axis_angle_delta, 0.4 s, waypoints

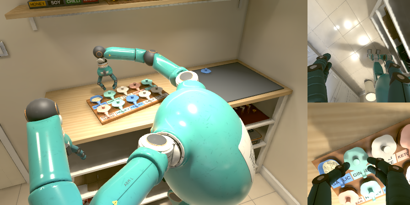R 601 -322 946, -5 -6 -100, -84 -54 8, 40, tips 0 -30 145, 12 28 146, -12 28 146. L 323 359 1056, 1 0 -100, 0 -100 0, 126, tips 0 75 145, 12 -74 147, -12 -74 147. Base. Camera -83 639 1578, 31 -77 -56, -94 -35 -4

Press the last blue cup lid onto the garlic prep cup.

right position: -10.7 -11.0 1.4; rotation: -0.13 -0.14 -0.98 5.9; gripper: 4.3; thumb: 0.0 -0.1 0.0; index: 0.0 0.1 0.0; middle: 0.0 0.1 0.0
left position: 0.0 0.0 0.0
base: 0.0 0.0 0.0
